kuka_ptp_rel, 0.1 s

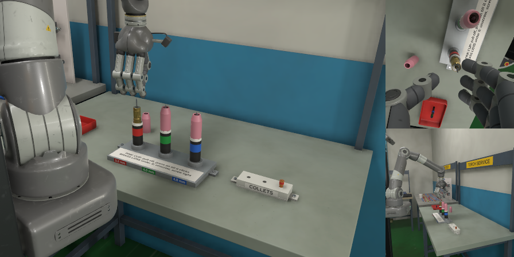R joints -71 17 -50 109 -5 73 150, 480 220 212, -1 0 -100, -91 -41 1, 35, tips 0 -30 176, 30 28 178, 0 28 178, -30 28 178. Torso joints 716. Camera -243 -601 570, 70 58 -41, 65 -76 3

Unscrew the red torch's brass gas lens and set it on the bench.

PTP_REL {A1 -0.07, A2 0.04, A3 -0.02, A4 1.91, A5 1.25, A6 -2.55, A7 1.16}
GRIP(34.8)
